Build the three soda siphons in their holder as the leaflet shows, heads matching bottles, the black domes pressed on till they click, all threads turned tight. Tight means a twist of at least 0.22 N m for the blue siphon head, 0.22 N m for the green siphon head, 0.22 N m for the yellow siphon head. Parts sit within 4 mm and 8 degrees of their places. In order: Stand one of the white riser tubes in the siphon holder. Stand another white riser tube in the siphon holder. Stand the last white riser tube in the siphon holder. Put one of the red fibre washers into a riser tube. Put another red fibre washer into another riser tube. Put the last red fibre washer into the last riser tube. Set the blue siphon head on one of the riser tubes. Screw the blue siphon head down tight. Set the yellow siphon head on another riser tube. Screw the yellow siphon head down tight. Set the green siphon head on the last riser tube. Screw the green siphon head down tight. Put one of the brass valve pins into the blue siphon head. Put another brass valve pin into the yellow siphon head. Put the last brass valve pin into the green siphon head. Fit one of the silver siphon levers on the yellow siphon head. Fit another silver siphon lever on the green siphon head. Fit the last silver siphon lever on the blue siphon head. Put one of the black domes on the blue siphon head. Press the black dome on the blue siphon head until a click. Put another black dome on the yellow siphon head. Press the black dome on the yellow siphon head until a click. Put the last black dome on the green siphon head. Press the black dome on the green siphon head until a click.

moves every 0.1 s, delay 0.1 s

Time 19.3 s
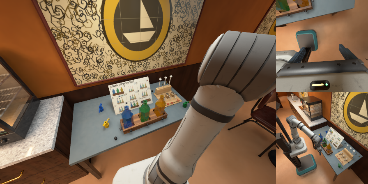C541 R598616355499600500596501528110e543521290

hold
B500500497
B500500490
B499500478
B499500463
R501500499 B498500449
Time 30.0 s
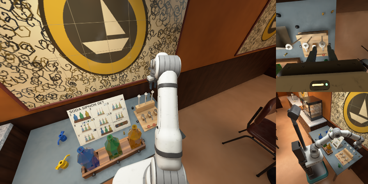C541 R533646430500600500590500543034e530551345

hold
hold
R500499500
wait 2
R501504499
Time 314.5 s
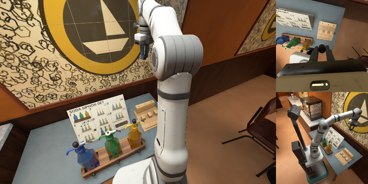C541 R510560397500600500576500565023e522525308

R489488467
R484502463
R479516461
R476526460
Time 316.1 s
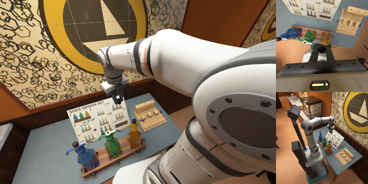C541 R475599338501600501577499564023e531519267

R475536466
R476535467
R479533472
R484530479
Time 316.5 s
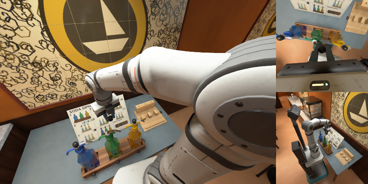C541 R465614323501600500577499564023e531519269

R491525489
R496519496
R499511499
R500505500
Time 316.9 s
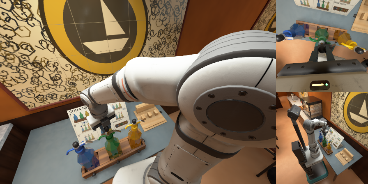C541 R460625317500600500577500564023e526518272

R500501500
R500500500
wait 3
R500501500
R500502500
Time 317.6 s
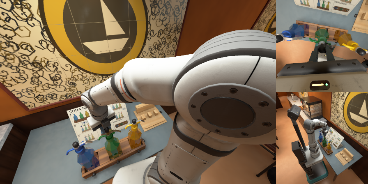C541 R460626317500600500577500564023e526518272

R500503500
R501504500
R501505500
R500505500
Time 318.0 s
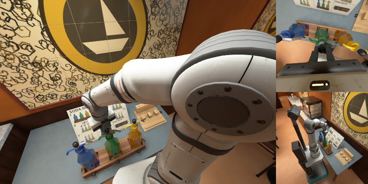C541 R460628317500600500577500564023e525518273

R499505500
R500505500
R500505500
R500505500
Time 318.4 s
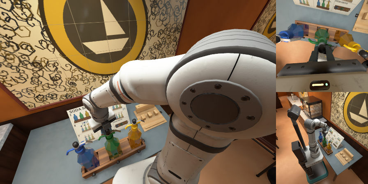C541 R460630317500600500577500564023e524518274

R500505500
R500505500
R500504500
R500500500
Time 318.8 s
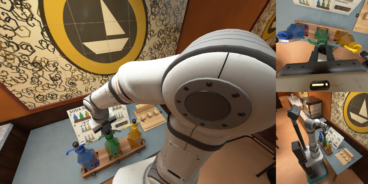C541 R460632317500600500577500564023e523519275

hold
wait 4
R500500500500500500513
hold
hold
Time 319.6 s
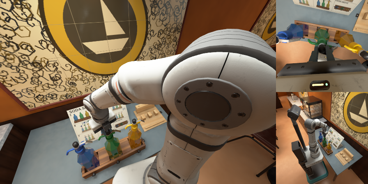C541 R460632317500600500577500564023e523519274

hold
hold
hold
R500499500
R500495500
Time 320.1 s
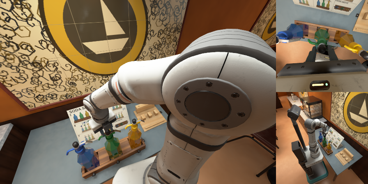C541 R460632317500600500577500564036e523519274

R500490500
R500486500
R500484500
R500489500
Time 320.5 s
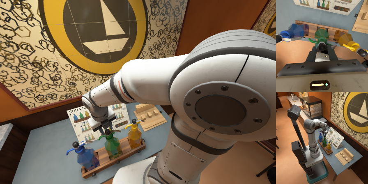C541 R460627317500600500577500564036e525518273

hold
hold
R500500500500500500464
R500500500
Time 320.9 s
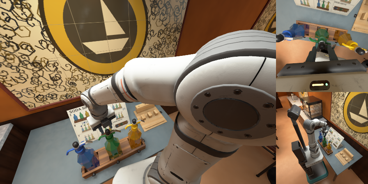C541 R460625317500600500577500564036e526518272

hold
hold
hold
hold
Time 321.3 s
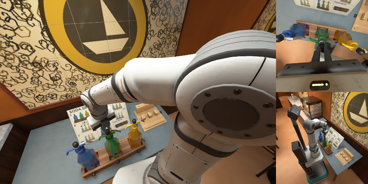C541 R460625317500600500577500564007e526518272

hold
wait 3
R500501500
R500503500
R500504501
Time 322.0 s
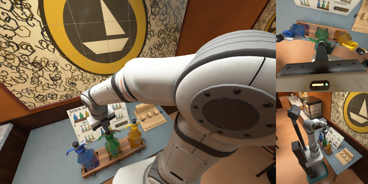C541 R460626317500600500577500564000e526518272

R500504501
R500505500
R500505499
R500500500
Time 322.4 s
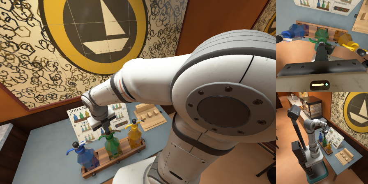C541 R460627317500600500577500564000e525518273

hold
hold
hold
hold
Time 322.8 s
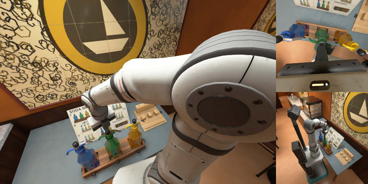C541 R460627317500600500577500564000e525518273

hold
R501502499
R501505499
R501508499
R501510499
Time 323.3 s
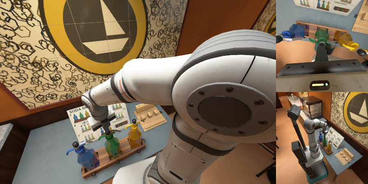C541 R460627317500600500577500564000e525518273

R501512499
R501514499
R501514498
R501515498
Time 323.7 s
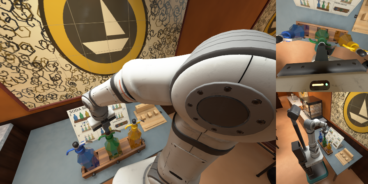C541 R460627318499600501577500564000e524518273

hold
hold
R501510498
R501506498
R501502498
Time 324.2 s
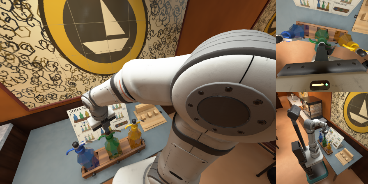C541 R460627318500600501577500564000e525518273

R501499498499500500535
R501498498
hold
hold
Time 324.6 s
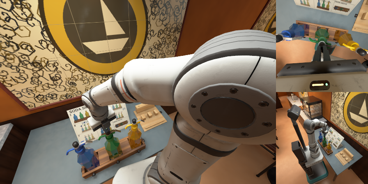C541 R460627317500600500577500564011e526518273

hold
hold
hold
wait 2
R500504500
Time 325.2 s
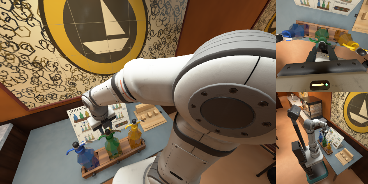C541 R460627317500600500577500564035e526518272

R500508500
R500512500
R500512500
R500508500
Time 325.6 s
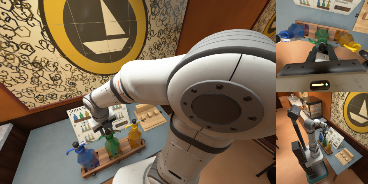C541 R460630317500600500577500564035e524518274

hold
hold
R501500500500500500479
hold
R500500500
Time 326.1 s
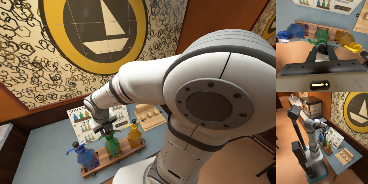C541 R461632317500600500577500564035e523519274

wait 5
R500499500
hold
R500498500
hold
hold
R500500500
hold
hold
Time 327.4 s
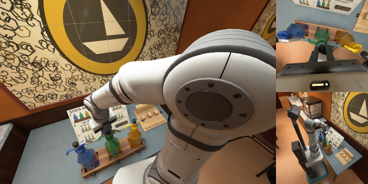C541 R461632317500600500577500564023e523519274

hold
R500500500500500500515
hold
hold
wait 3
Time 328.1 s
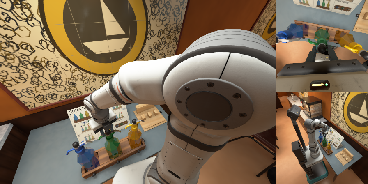C541 R460632317500600500577500564038e523519274

R500497500
R500490500
R500480500500500500540
R500470500500500500540
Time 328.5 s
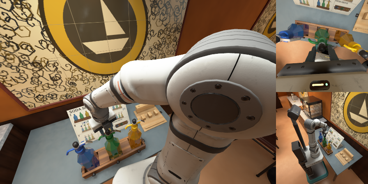C541 R461629317500600500577500564038e524518274

R500463500500500500540
R501462500500500500540
R501466500500500500540
R500474500500500500540
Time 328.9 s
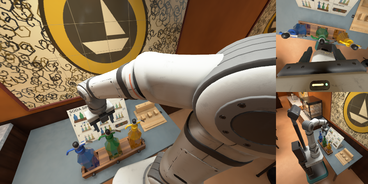C541 R461614317500600500577500564069e530518269

R500483500500500500536
R500491500
R500496500
hold
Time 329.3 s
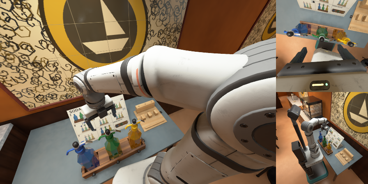C541 R461608317500600500577500564105e533519267

hold
hold
hold
hold
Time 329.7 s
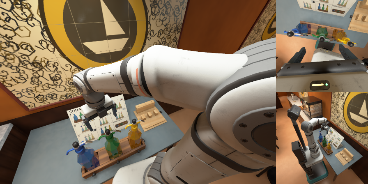C541 R460608317500600500577500564110e533519267

hold
hold
hold
hold
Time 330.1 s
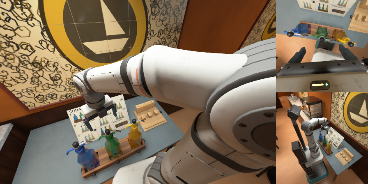C541 R460608317500600500577500564110e533519267

done
